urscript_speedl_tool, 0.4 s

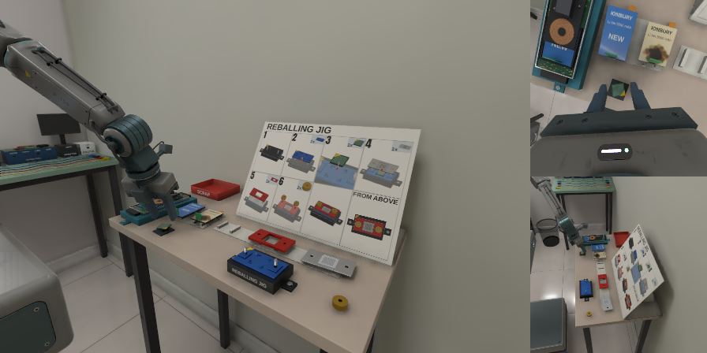R -258 272 594, 9 94 34, 98 -1 -22, 42. Base. Camera 1118, 0 28 96, 100 0 0

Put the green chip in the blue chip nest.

speedl(in_tool([-0.013, -0.004, 0.031, 0.05, 0.01, -0.08]), a=5)
rq_move(158)
set_base([0.000, 0.000, 0.000])
